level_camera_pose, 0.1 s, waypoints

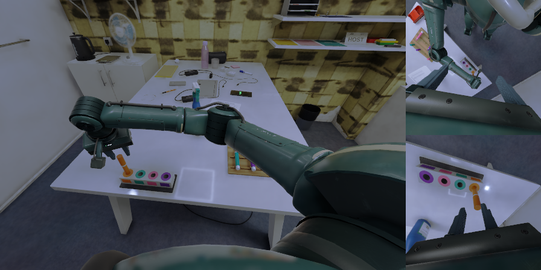R -274 389 354, -13 95 30, -92 0 -39, 34. L -101 -58 155, 0 100 0, -87 0 -50, 110. Base. Head -30 41. Camera 555, 0 65 76, 100 0 0
R431597338487595530408500461034 L475486289500600500413500450110 B500500500 E500500

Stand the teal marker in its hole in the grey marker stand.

R462602347493599508403496474036 E502500
